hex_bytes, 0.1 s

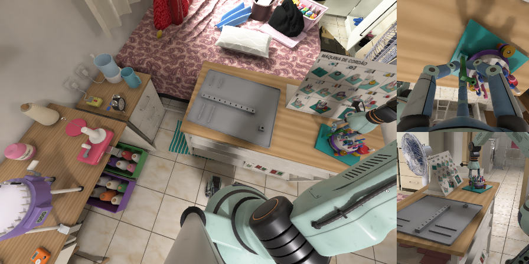R 691 615 240, 1 100 0, 83 -1 -55, 14, tips 0 -14 146, 14 7 147, -13 7 147. Base. Camera 704, 0 93 36, 100 0 0

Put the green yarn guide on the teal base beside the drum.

800800800800800800CC28008008007F47FC7FE80C7FC7FF800800800
